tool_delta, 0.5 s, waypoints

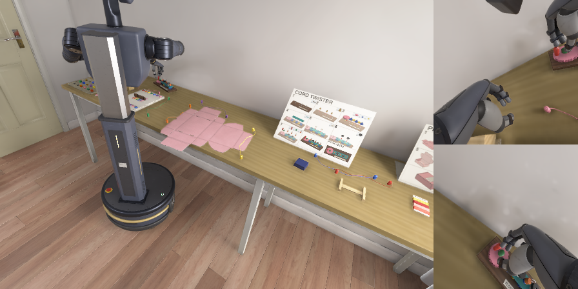R -443 642 1808, 0 100 2, 51 -1 86, 20, tips 15 29 124, 23 65 126, 6 64 125, -10 40 66, -22 39 59. L -664 630 1806, 0 100 0, -29 0 -96, 22, tips 15 -28 124, 24 -65 125, 7 -65 125, -10 -40 66, -22 -39 60. Base. Camera 723, 5 59 81, 100 -8 0

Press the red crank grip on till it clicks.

R501500515500500500499t500500500i500500500m500499500r500500500l500500500 L500500500t500500500i500500500m500500500r500500499l500500500 B500500500
